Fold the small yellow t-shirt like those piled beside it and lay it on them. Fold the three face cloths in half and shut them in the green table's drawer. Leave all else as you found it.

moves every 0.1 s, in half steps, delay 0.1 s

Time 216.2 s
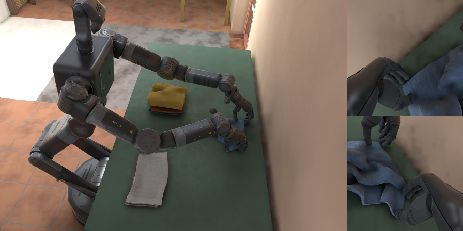C543 R577764480499600503595500530033t515523624i521571625m504571625r488572622l472573609e481718443 L594763524499600495403500526032t515477624i521430625m504429625r488429622l473426609e500715566

L496498501
hold
hold
R498494501
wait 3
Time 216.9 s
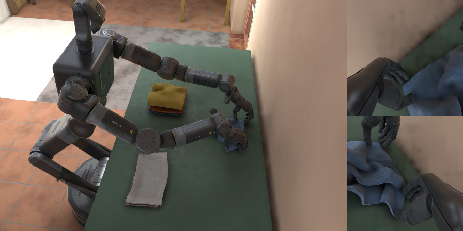C543 R577763480499600503595500530033t515523624i521571625m504571625r488572622l472573609e481717443 L594764524499600495403500526032t515477624i521430625m504429625r488429622l473426609e500715566

hold
R498500501 L498500501
R498504501 L496502501
R498506501 L496504501
R498506501 L496504501
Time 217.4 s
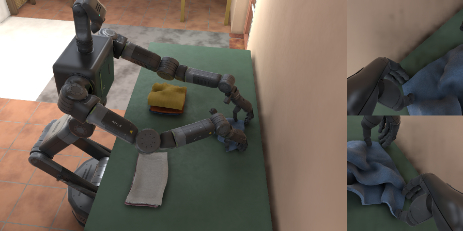C543 R577764480499600503595500530033t515523624i521571625m504571625r488572622l472573609e481718444 L594764524499600495403500526032t515477624i521430625m504429625r488429622l473426609e500716566

R498504501 L498504501
R498504501 L496504499
R496506501 L496506499
R498506501 L496508501t500500501
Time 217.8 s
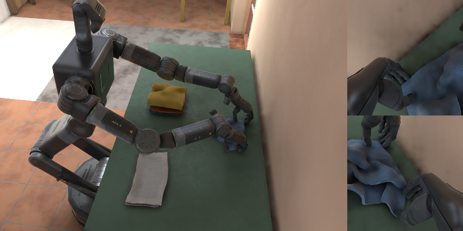C543 R577765480499600503595500530033t515523624i521571625m504571625r488572622l472573609e481718444 L594765523499600495403500526033t515477624i521430625m504429625r488429622l473426609e500715565

L498506501
R498506501
Rm500500501
hold
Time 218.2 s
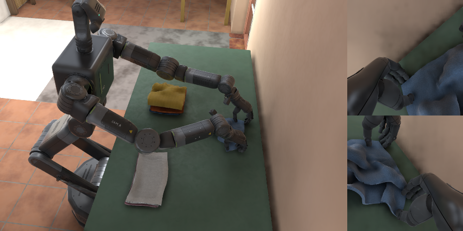C543 R577765480499600503595500530032t515523624i521571625m504570625r488572622l472573609e481718444 L594765523499600495404500526032t514477625i521430625m504429625r488429622l473426609e500714565

hold
Rt500505500i500496500m500495500r500495500l500495500 Lt501494500i500505500m500505500r500506500l500504500
L495506503
Ri500496500m500494500r500495500l500495500 Li500505500m500505500r500506500l500504500
R498506500t500505500i500495500m500495500r500494500l500495500 L495506503t501493500i500505500m500505500r500506500l500505500
Rt500505500m500495500r500495500l500494500 L495506503i500505500m500505500r500506500l500505500
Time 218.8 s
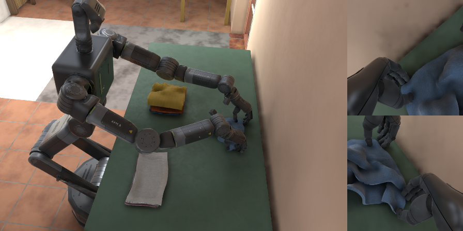C543 R577765480499600503595500530025t515526624i521567625m504565625r488566622l472568610e481718444 L594765523499600495404500526024t514474625i521435625m504434625r488435622l473430609e500715565

Rt500505500i500495500m500495500r500494500l500494500 Lt501493499i500505500m500506500r500506499l500505500
Rt500505500i500495500m500495500r500494500l501494500 L495508503t501492499i500505500m500506500r500506499l500506500
Rt500506500i500495500m500495500r500494500l501494500 L495506503i500505500m500506500r500506500l500506500
Rt500506500i500495500m500495500r500494500l500494500 L495506503i500505500m500506500l500506500
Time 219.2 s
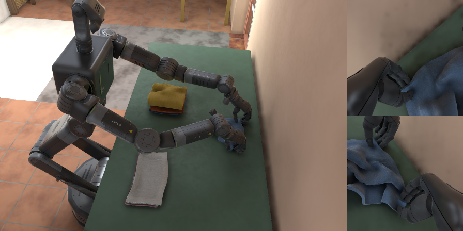C543 R577765480499600504595500530016t515530625i521562625m504560626r488560622l472562610e481718444 L593765524499600495403500526014t515469625i521440625m504441626r488442621l473436610e499716566

Rt500506500i500495500m500495500r500494500l500494500 L495506503t500495500i500505500m500506500r500505500l500506500
Rt500507500i500495500m500494500r500494500l500494500 Lt500495500i500506500m500506500r500505500l500506500
Rt500507500i500495500m500494500r500494500l500494500 L497506503t500494500i500506500m500506500r500505500l500506500
Rt500508499i500494500m500494500r500495499l500495499 Lt501498499i500507499m500506499r500505500l500506500
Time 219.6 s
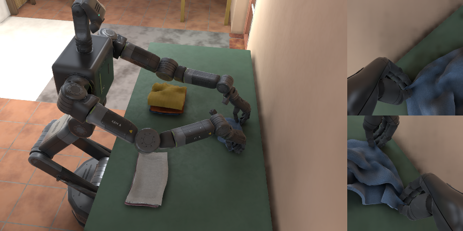C543 R577765480499600504595500530004t515535626i521556626m504554626r487551622l472553610e481718444 L593765524499600495404500526003t514465625i521446626m504448626r488449622l472445610e499718567

Rt500504498i500493499m500493499 Lt501489497i499507498m500505498l500505500
R496506499i500492498m500497498 Lt503470488i498517493m501509495
Rt501517495i500493497m500495497r500499500 Lt506455476i497523488m501513492
Rt504535486i499485493m501492495 Lt507450470i496526486m501515491
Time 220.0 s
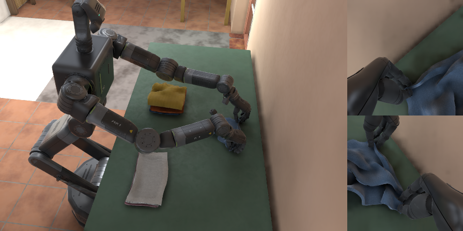C543 R577765480499600504595500530003t514533626i521552626m504550626r487548621l472549609e481718444 L593765524499600495404500526000t515465625i522450626m504450626r488453622l472450610e499718567

Rt507549474i497477488m501487493
Rt507551469i495475486m502484491
Ri493476487 Lt507453471
Ri495474486 Lt507452471i496528485m501516491
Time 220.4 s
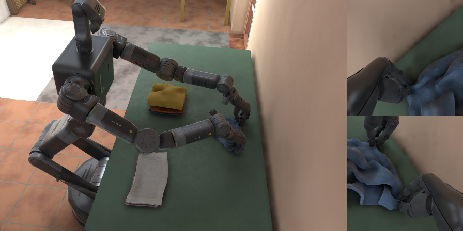C543 R577765480499600504595500530000t516538625i523552626m505553627r487547621l472549609e481718444 L593765524499600495404500526000t515463625i522449626m505450626r488453622l472451610e499718567

hold
hold
Ri497473486
hold
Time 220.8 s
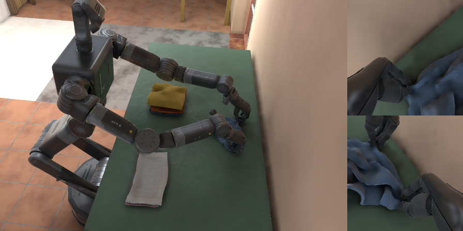C543 R577765480499600504595500530000t516539625i522553626m502551626r487547621l472549609e481718444 L593765523499600495404501526000t515462625i522448626m503451626r488453622l472451610e499718567

R498496500498498500500 L495498505
R496484499496496499500t507548470 L495486505500500502500t507452470
R496474499494494499500i497472485 L493476504
R494466501494494499500 L491466502
R492454500497492497500 L483454504i496529484
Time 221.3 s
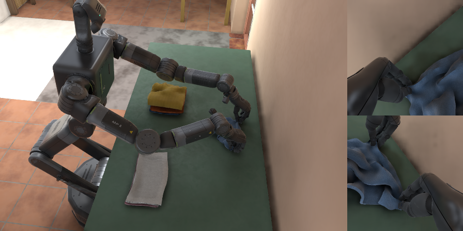C543 R577762480499600501594500533000t516539625i521553626m502551626r487547621l472549609e481717443 L592762524498600495404500526000t515462625i522448626m503451626r488453622l472451610e499719569

R489442495498488500500 L476440506502500499500
R487432493500482500500m501494497 L471432507504500499500
R487432495500480500500 L470434505506500499500
R487432493500482500500 L469434507
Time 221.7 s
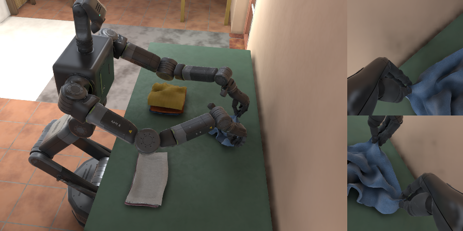C543 R575751479500600500591500542000t515542624i522555627m505541621r487547621l472549609e482712439 L588751525499600497404500526000t515461625i522448626m503451626r488453622l472451610e499720573

R487434493500482500500 L470434505504500499500
R485436494500484500500 L470436505
R483442494500486500500 L470440505502500500500
R481442493500488500500 L469442507
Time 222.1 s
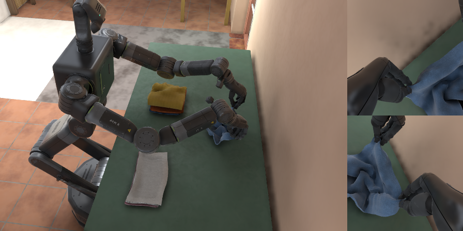C543 R573738477501600500585500553000t515543624i522555627m505541621r487547621l472549609e482707437 L582738526500600499403500526000t515461625i522448626m503451626r488453622l472451610e499720575

R481444495500488502500 L470444505
R481444495500488502500 L470444505
R481446495500488500500e500470490 L470444505e509478515
R484460496 L478460505e509480515
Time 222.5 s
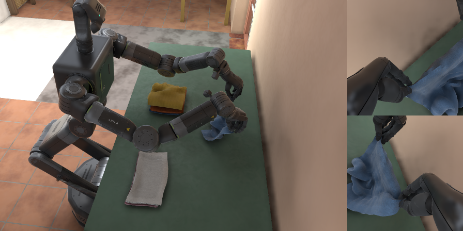C543 R570728476500600500581500559000t515543624i522555627m505541621r487547621l472549609e482704435 L577728527500600499403500526000t515461625i522448626m503451626r488453622l472451610e500718577

R490480498 L489480503
hold
R500498500
hold
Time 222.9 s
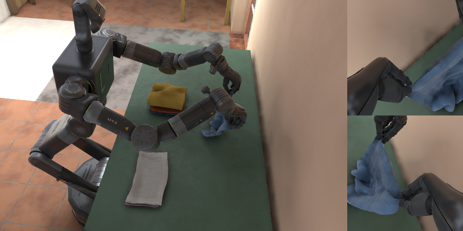C543 R568723476500600500579500561000t516543624i522555627m505541621r487547621l472549609e482701433 L574724527500600500403500526000t515461625i522448626m503451626r488453622l472451610e501716578

hold
hold
hold
R484478500 L485478502e506484516
R470456503 L470456505e510468533
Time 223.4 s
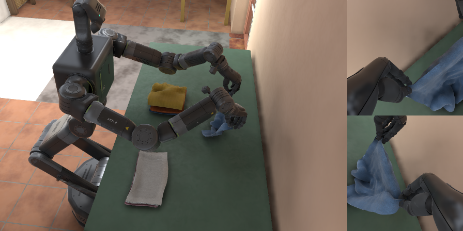C543 R568723476500600500579500561000t516543624i522555627m505541621r487547621l472549609e482701433 L574723527499600500403499526000t515461625i522448626m503451626r488453622l472451610e501715579

R462442505 L461442507500500498500e512462536
R459444506500498502500 L457442506e509470523
R462446505 L460446505
R462446503 L462446503
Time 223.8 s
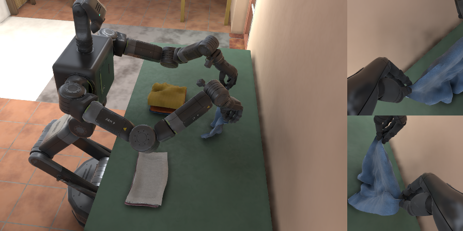C543 R560713477500600500579500562000t516543624i522555627m505541621r487547621l472549609e480698429 L567713528500600500404500526000t515461625i522448626m503451626r488453622l472451610e503709585

R453450505 L455450506
R445454507 L445452507
R441456506 L440456508e503484511
R440456508 L440456508e505470522
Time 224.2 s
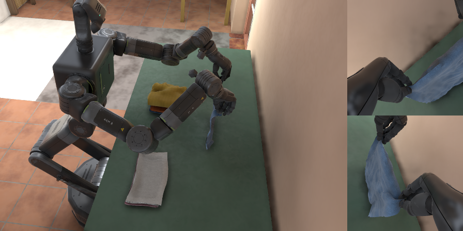C543 R553704478500600500579500562000t516543624i522555627m505541621r487547621l472549609e479696426 L559705528500600500404500526000t515461625i522448626m503451626r488453622l472451610e504707585

R442456508 L440456508e506458532
R445460507 L444458509e506454534
R464474504 L464474505e503468523
R485486502 L485488502
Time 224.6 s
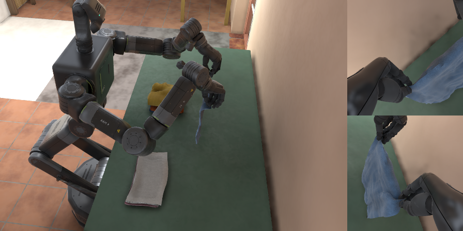C543 R540695479500600500579500562000t516543624i522555627m505541621r487547621l472549609e476693422 L546695530501600500404501526000t515461625i522448626m503451626r488453622l472451610e505699592

hold
hold
hold
hold
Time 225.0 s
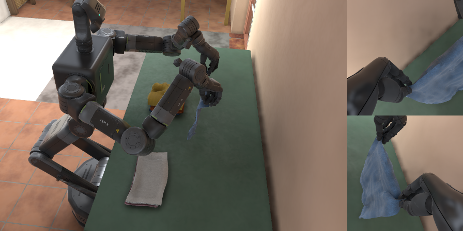C543 R540695479499600500579501562000t516543624i522555627m505541621r487547621l472549609e476693422 L546695530500600500404500526000t515461625i522448626m503451626r488453622l472451610e505699592

hold
L496496501
hold
L498496501
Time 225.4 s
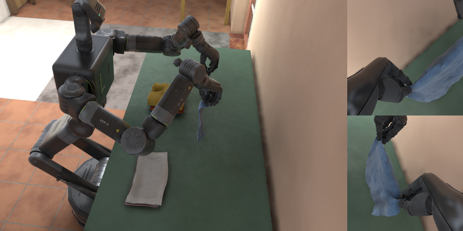C543 R540695479499600500579500562000t516543624i522555627m505541621r487547621l472549609e476693422 L546695530500600500404500526000t515461625i522448626m503451626r488453622l472451610e505699592

hold
hold
hold
hold
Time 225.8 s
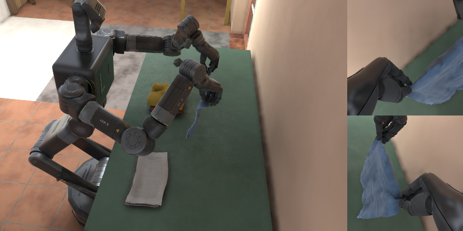C543 R540695479499600500579501562000t516543624i522555627m505541621r487547621l472549609e476693422 L546695530500600500404500526000t515461625i522448626m503451626r488453622l472451610e505699592

hold
hold
hold
hold
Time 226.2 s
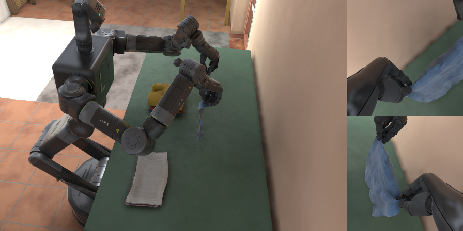C543 R540695479499600500579501562000t516543624i522555627m505541621r487547621l472549609e476693422 L546695530500600500404500526000t515461625i522448626m503451626r488453622l472451610e505699592

hold
hold
hold
hold
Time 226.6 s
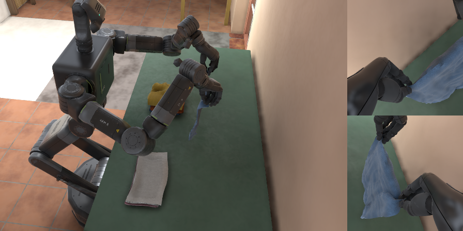C543 R540695479499600500579501562000t516543624i522555627m505541621r487547621l472549609e476693422 L546695530500600500404500526000t515461625i522448626m503451626r488453622l472451610e505699592

hold
hold
hold
hold
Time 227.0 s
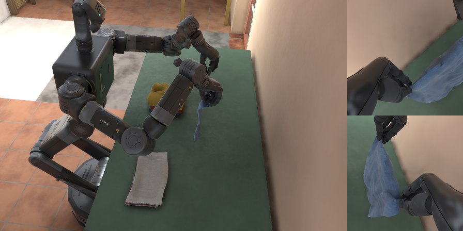C543 R540695479499600500579501562000t516543624i522555627m505541621r487547621l472549609e476693422 L546695530500600500404500526000t515461625i522448626m503451626r488453622l472451610e505699592

hold
hold
hold
hold
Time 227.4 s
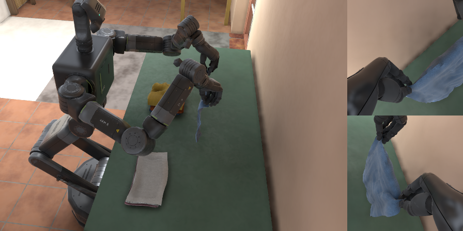C543 R540695479499600500579501562000t516543624i522555627m505541621r487547621l472549609e476693422 L546695530500600500404500526000t515461625i522448626m503451626r488453622l472451610e505699592

hold
hold
hold
hold
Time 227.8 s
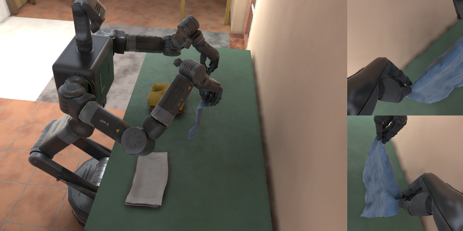C543 R540695479499600500579501562000t516543624i522555627m505541621r487547621l472549609e476693422 L546695530500600500404500526000t515461625i522448626m503451626r488453622l472451610e505699592

hold
hold
hold
hold
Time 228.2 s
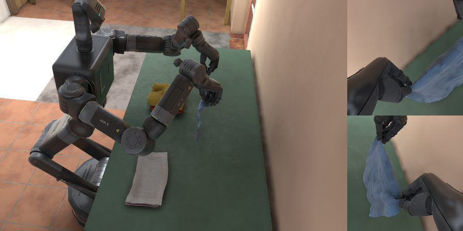C543 R540695479499600500579501562000t516543624i522555627m505541621r487547621l472549609e476693422 L546695530500600500404500526000t515461625i522448626m503451626r488453622l472451610e505699592

hold
hold
hold
hold
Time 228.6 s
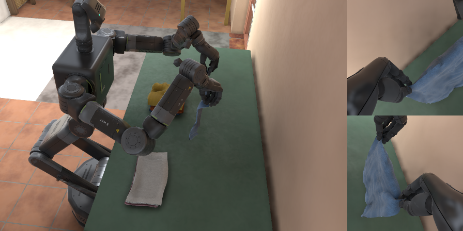C543 R540695479499600500579501562000t516543624i522555627m505541621r487547621l472549609e476693422 L546695530500600500404500526000t515461625i522448626m503451626r488453622l472451610e505699592

hold
hold
hold
hold
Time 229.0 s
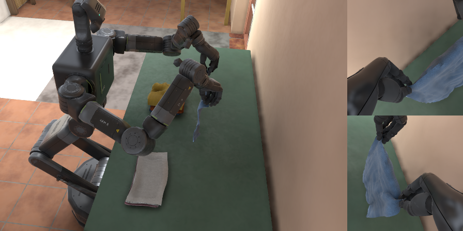C543 R540695479499600500579501562000t516543624i522555627m505541621r487547621l472549609e476693422 L546695530500600500404500526000t515461625i522448626m503451626r488453622l472451610e505699592

hold
hold
hold
hold
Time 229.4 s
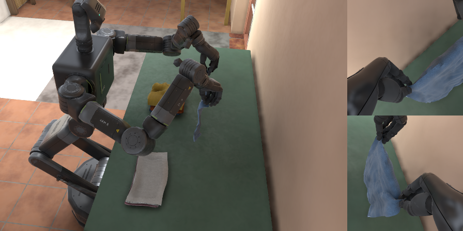C543 R540695479499600500579501562000t516543624i522555627m505541621r487547621l472549609e476693422 L546695530500600500404500526000t515461625i522448626m503451626r488453622l472451610e505699592

hold
hold
hold
hold
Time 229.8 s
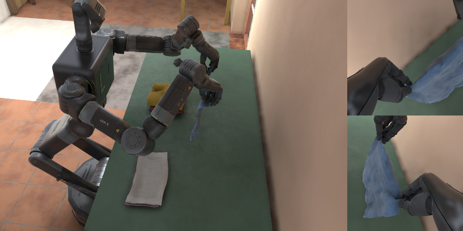C543 R540695479499600500579501562000t516543624i522555627m505541621r487547621l472549609e476693422 L546695530500600500404500526000t515461625i522448626m503451626r488453622l472451610e505699592

hold
hold
hold
hold
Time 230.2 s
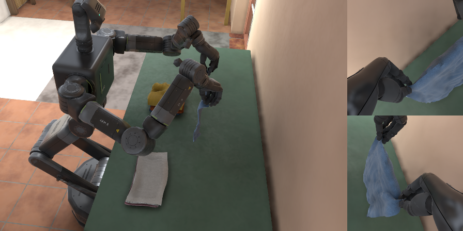C543 R540695479499600500579501562000t516543624i522555627m505541621r487547621l472549609e476693422 L546695530500600500404500526000t515461625i522448626m503451626r488453622l472451610e505699592

hold
hold
hold
hold
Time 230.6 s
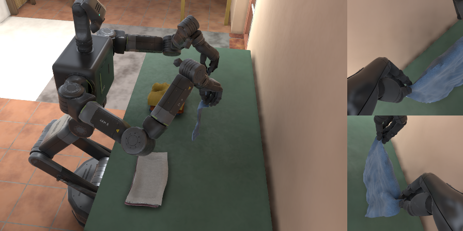C543 R540695479499600500579501562000t516543624i522555627m505541621r487547621l472549609e476693422 L546695530500600500404500526000t515461625i522448626m503451626r488453622l472451610e505699592

hold
hold
R478500497 L478500497e500494508
R459502492 L461502492e500486516
R448504487 L449502490e500484518
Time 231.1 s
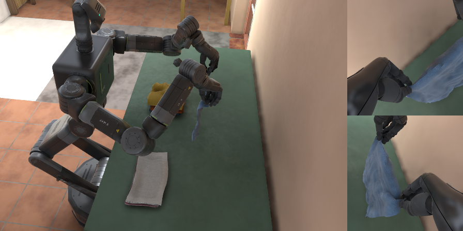C543 R538695479499600500579501562000t516543624i522555627m505541621r487547621l472549609e475694420 L543695529500600500404500526000t515461625i522448626m503451626r488453622l472451610e505698594

R448504487500502500500 L450504488e499482514
R448504487 L451504488e499480512
R453506489 L457508489502500500500e499478512
R469520492500500500500 L468520494e497486520
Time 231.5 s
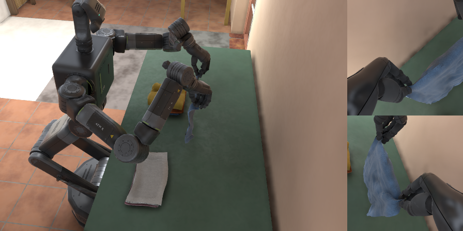C543 R527696476500600500579500561000t516543624i522555627m505541621r487547621l472549609e469697414 L534696527500600500403500526000t515461625i522448626m503451626r488453622l472451610e504694597

R484532498 L484532498e495492528
R493542502 L493542502e494498533
R497544503 L499542504e493500529
R513540499499500498500 L512538503499500498500e493506521
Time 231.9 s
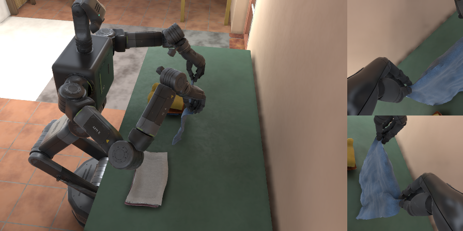C543 R524702475500600500579500561000t516543624i522555627m505541621r487547621l472549609e466700412 L531702526500600501404500526000t515461625i522448626m503451626r488453622l472451610e504693601

R526534496498500493500 L525536498499500496500
R534534496498500493500 L536536496499500494500
R536534495499500494500 L538534497498500493500
R538534495499500494500 L537534499498500491500
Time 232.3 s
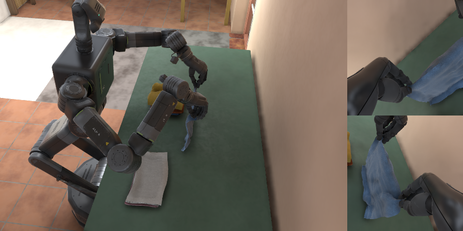C543 R530711475503600499579498561000t516543624i522555627m505541621r487547621l472549609e465705412 L536711525503600500404503526000t515461625i522448626m503451626r488453622l472451610e502696604

R538534497500500492500 L537534499
R538538497498500491500 L540538497500500492500t507453471
R543542494498500491500 L542542496498500491500
R545546494498500493500 L545546494498500491500
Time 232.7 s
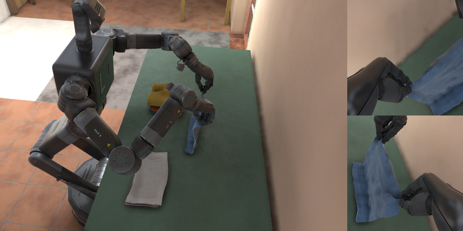C543 R538719473508600499579494561000t516543624i522555627m505541621r487547621l472549609e465710413 L545719524508600500404508526000t515461625i522447626m503451626r488453622l472451610e502701604

R547546495500500492500 L548546495500500492500
R547546495498500491500 L548546495500500492500
R545546493498500491500 L547546495498500491500
R545544494498500491500 L546546497498500491500
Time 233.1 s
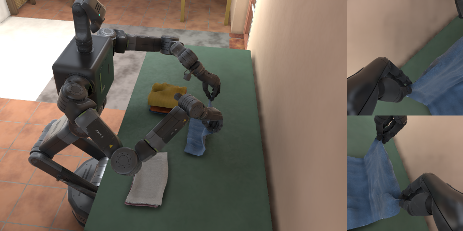C543 R547728472513599498579491561000t516543624i522556627m505541621r487547621l472549609e466713416 L554728523512599499404512526000t515461625i522447626m503451626r488453622l472451610e501705603

R545544494500500492500 L546546497498500491500
R542542496499500494500 L544540496498500491500
R541538494498500493500 L540538495499500494500
R541534494498500491500 L540536497499500494500
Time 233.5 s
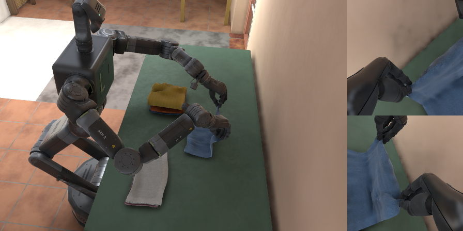C543 R558738471518598498578488561000t516543624i522556627m505541621r487547621l472549609e467717420 L564738522518598498405518526000t515461625i522447626m503451626r488453622l472451610e500710600

R541536494500500492500 L542536498500500492500
R540536495499500494500 L542536498500500492500
R540536495498500493500 L540536495498500493500
R538534495498500493500 L540536497498500493500
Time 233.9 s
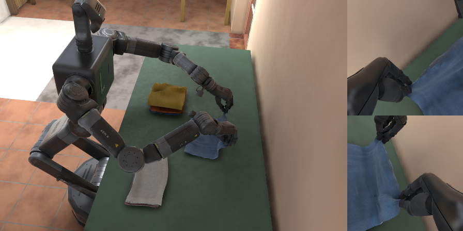C543 R567746470522597497577484561000t516543624i522556627m505541621r487547621l472549609e470720425 L573746521522597498406522527000t515460625i522447626m503451626r488453622l472451610e500714597

R538534495499500494500 L540536497499500494500
R538528495500500492500 L542530498500500492500
R541524494498500491500 L542524496498498491500
R541522494498500491500 L540522495498498491500
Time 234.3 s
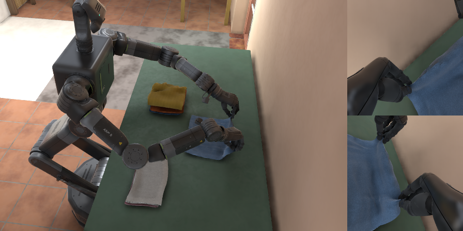C543 R575753469527596497576481562000t516543624i522556627m505541621r487547621l472549609e473721430 L582753520527596497407526527000t515460625i522447627m503451626r488453622l472451610e500716592

R538520495498500491500 L538520497500500492500
R521512497 L525514500
R506502499
hold
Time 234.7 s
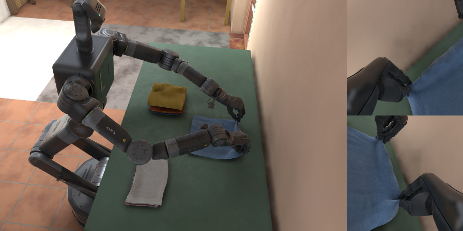C543 R582757468530595496576479562000t516543624i522556627m505541621r487547621l472549609e475721434 L588757519530595497408530526000t515460625i522447627m503451626r488453622l472451610e500717588

hold
hold
R504510499 L506510501498500500500
R510522500 L510522500
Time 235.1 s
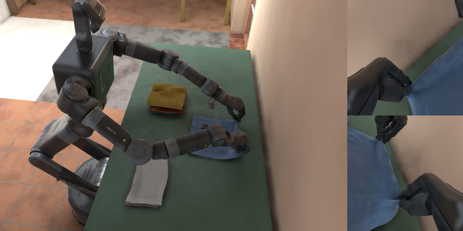C543 R582757468531595496576478562000t516543624i522556627m505541621r487547621l472549609e475721434 L588757519531595497408530526000t515460625i522447627m503451626r488453622l472451610e500717588

R514530501 L513530499498498500500
R512528501502500500500 L513528499
R506516499 L506516499
hold
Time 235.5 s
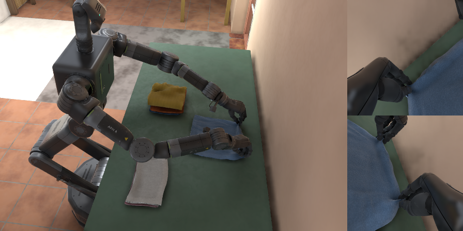C543 R585763468530595496576478562000t516543624i522556627m505541621r487547621l472549609e477722438 L591763518531595496408531525000t515460625i522447627m503451626r488453622l472451610e499719585

hold
R498496501 L498498501
hold
R498498500t505539476i496473487m500499498r500503501l500502501 L500498500t506459476i496527487m502512493r499497500l500498500
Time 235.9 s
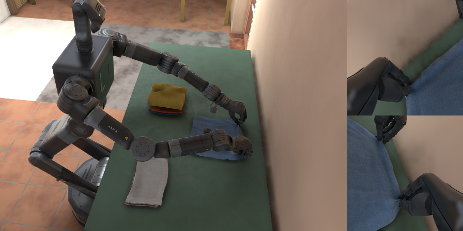C543 R585763468531595497576478562000t516543624i522556627m505541621r487547621l472549609e477722438 L591763518531595496408531525000t515460625i522447627m503451626r488453622l472451610e499719584

R499498498t502517491i498491495m499513503r499513502l498510502 L502498500t503481491i498508495m501497497r499492500l498490501
R499498494500502502500t500488499i499511498m499524504r499522501l499521501 L504498501500500502500t500511499i499487499m500482499r499474502l499478501
R499496494t499475501i498518500m499527505r500522500l500522500 L504498501t499522500i499485498m498478499r499475500l499478500
R499496496500500502500t500469501i498517498m499524503r501515499 L504496501t499526501i499480498m499480500r501482499l502484499
